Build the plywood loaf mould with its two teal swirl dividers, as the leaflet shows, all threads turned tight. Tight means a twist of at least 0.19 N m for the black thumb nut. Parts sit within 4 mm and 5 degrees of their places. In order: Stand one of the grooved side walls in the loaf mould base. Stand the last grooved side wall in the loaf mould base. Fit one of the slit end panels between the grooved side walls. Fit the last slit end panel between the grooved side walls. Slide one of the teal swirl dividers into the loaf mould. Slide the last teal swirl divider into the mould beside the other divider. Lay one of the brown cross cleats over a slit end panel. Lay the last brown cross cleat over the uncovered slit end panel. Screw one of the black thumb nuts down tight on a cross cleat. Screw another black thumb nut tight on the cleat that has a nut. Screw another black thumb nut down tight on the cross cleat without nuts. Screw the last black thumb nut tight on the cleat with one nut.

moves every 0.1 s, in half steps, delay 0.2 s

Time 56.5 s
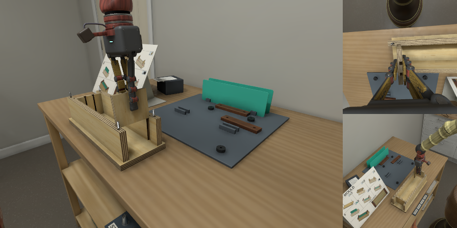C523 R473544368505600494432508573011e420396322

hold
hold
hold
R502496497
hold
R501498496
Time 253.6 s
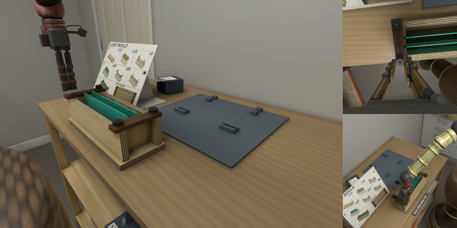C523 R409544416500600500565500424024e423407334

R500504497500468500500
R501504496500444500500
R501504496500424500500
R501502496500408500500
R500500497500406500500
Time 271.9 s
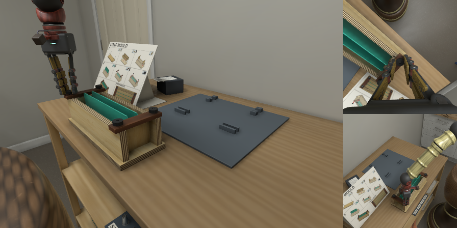C523 R409547416501600499401501516024e423409336

R498496499502622501500
R498496499502622501500
R498496499502624501500
R501496498503624500500
R501496498503624500500
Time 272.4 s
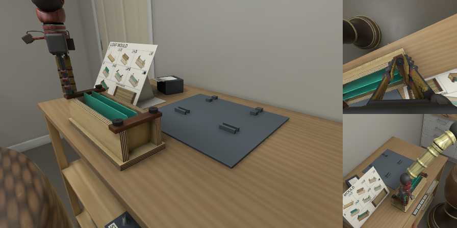C523 R409547416500600499472501596024e423409336

R501496498503624500500
R500496497503624500500
R500496497503616500500
R500496497500574500500
R500496497500528500500
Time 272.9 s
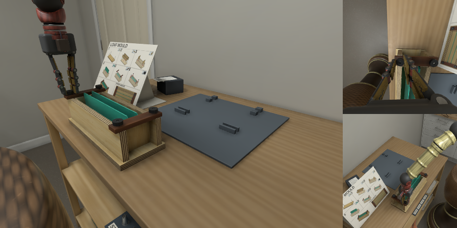C523 R409547416500600500575500566024e423409336

hold
hold
R500496497500500500510
hold
hold
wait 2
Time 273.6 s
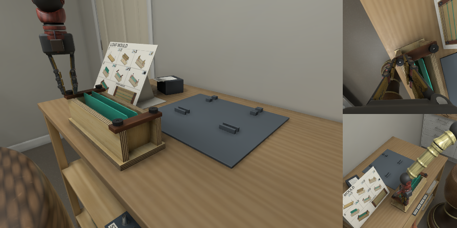C523 R409547416500600500592500538024e423409336

R501496496
R501496496501490498500
R501496496501450498500
R500496497500406500500
R500496497500382500500
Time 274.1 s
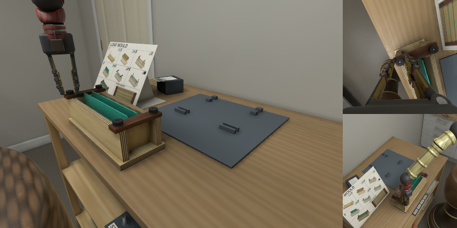C523 R409547416500600500590500545034e423409336

R501496498500376500500
R500496497500376500500
R500496497500376500500
R500496497500376500500
R501496496500378500500
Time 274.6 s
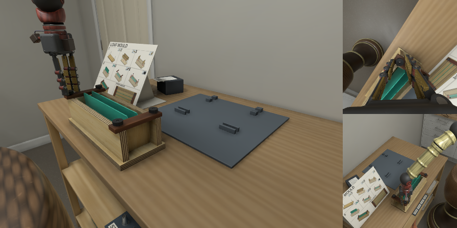C523 R409547416500600500504500600034e423409336

R501496496500378500500
R500496497500376500500
R500496497501376498500
R500496497501376498500
R500496497500376500500
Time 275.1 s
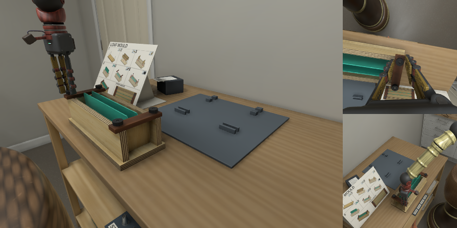C523 R409547416500600500411500547034e423409336

R500496497500376500500
R500498497500378500500
R501496496501378498500
R500496497501376498500
R500496497500376500500
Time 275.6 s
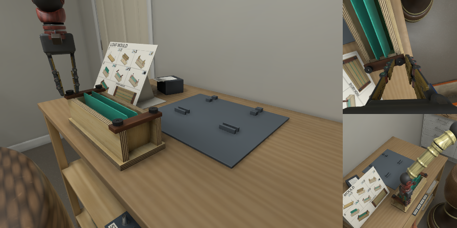C523 R409547416500600500420500440034e423409336

R500498497498376499500
R501496498500378500500
R500496497500378500500
R501496496500376500500
R499496494501376498500
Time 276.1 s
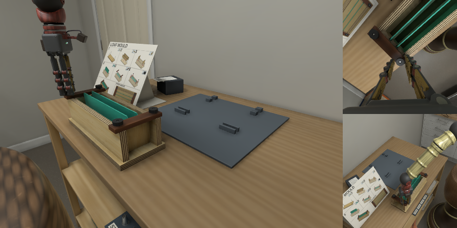C523 R409547416500600500519500402034e423409336

R500496497500376500500
R500496497500376500500
R501496498500386500500
R500496497502428501500
R500496497502472501500
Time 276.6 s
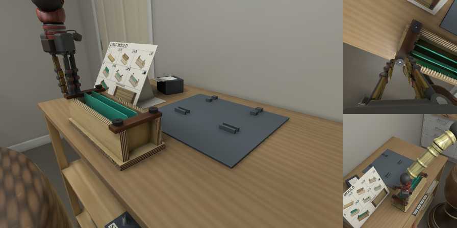C523 R409547416500600500597499475034e423409336

hold
hold
R500496497500500500466
hold
hold
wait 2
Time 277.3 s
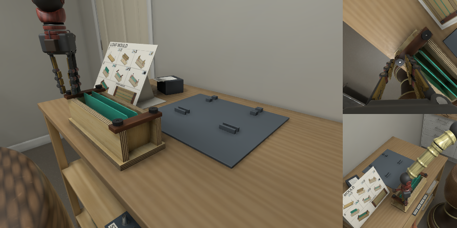C523 R409547416500600500600500497034e423409336

hold
hold
hold
R501496496500510500500
R501496496500550500500
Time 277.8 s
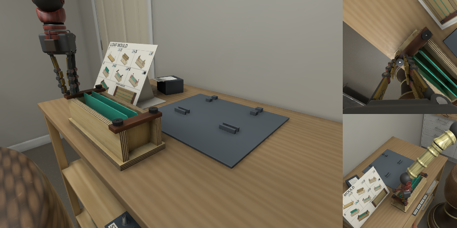C523 R409547416500600500600500497024e423409336

R501496496500594500500
R501496496500618500500
R498496496500624500500
R498496496500624500500
R498496496500624500500
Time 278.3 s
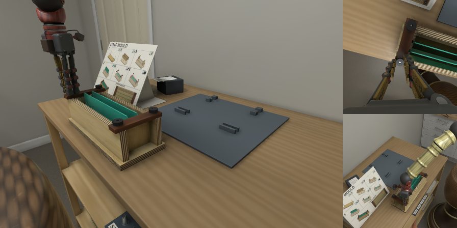C523 R409547416500600500582500443024e423409336

R498496496500624500500
R498496496500624500500
R498496496502622501500
R498496496502622501500
R497496498502624501500
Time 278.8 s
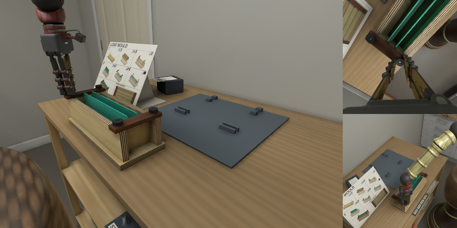C523 R409547416501600500484500401024e423409336

R497496498502624501500
R498496499502624501500
R498496499502624501500
R498496499502624501500
R498496499502624501500
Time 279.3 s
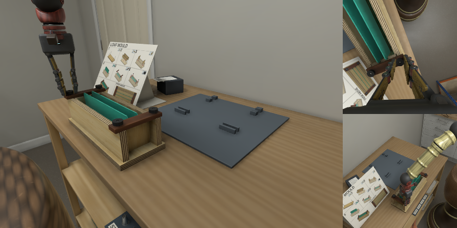C523 R409547416501600500404501472024e423409336

R498496499502624501500
R498496499502622501500
R498496499502622501500
R498496499502624501500
R501496498503624500500
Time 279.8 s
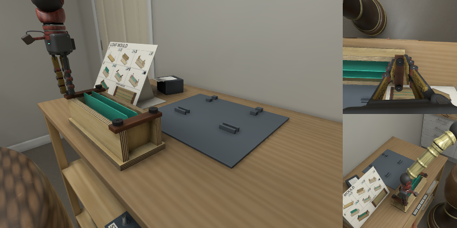C523 R409548416501600499433501574024e423409336

R501496498503624500500
R501496498503624500500
R500496497502624501500
R500496497503624500500
R500496497501614498500
